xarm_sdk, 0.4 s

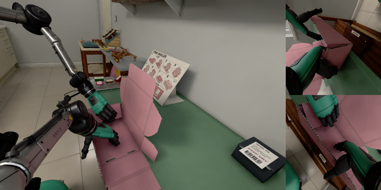R 412 -63 24, -13 -7 -99, 91 38 -15, 96, tips 15 -12 123, 21 106 124, 4 106 124, -13 107 122, -28 104 102. L 495 111 30, 67 10 -74, 3 99 16, 41, tips 12 -25 123, 23 -79 125, 3 -83 125, -13 -73 121, -27 -77 109. Base. Camera 375 -423 457, 43 76 -49, 89 -44 9
right.set_servo_cartesian([411.8, -62.6, 24.4, -171.6, 0.6, 113.0])
right.set_gripper_position(850)
right.move_thumb(15.4, -11.8, 122.8)
right.move_index(20.8, 105.6, 124.0)
right.move_middle(4.1, 105.8, 123.9)
right.move_ring(-12.6, 107.1, 121.9)
right.move_little(-28.0, 104.2, 102.3)
left.set_servo_cartesian([494.6, 110.9, 30.4, 167.6, 40.9, 169.8])
left.set_gripper_position(361)
left.move_thumb(12.1, -24.8, 122.8)
left.move_index(22.9, -78.5, 124.7)
left.move_middle(2.6, -82.5, 125.4)
left.move_ring(-12.7, -73.0, 120.8)
left.move_little(-27.4, -77.4, 108.9)
base.move(0.0, 0.0, 0.0)

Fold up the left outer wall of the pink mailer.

right.set_servo_cartesian([407.8, -64.5, 13.3, -169.3, 0.2, 113.2])
right.move_thumb(15.0, -12.2, 122.9)
right.move_index(21.6, 105.7, 123.9)
right.move_middle(5.2, 111.5, 124.8)
right.move_ring(-12.5, 106.4, 121.9)
right.move_little(-28.0, 104.5, 102.2)
left.set_servo_cartesian([490.9, 103.0, 25.9, 174.1, 41.4, 176.2])
left.set_gripper_position(234)
left.move_thumb(17.8, -48.2, 115.8)
left.move_index(21.1, -62.1, 122.2)
left.move_middle(4.1, -69.9, 123.3)
left.move_ring(-12.6, -72.8, 120.8)
left.move_little(-27.3, -77.3, 108.9)
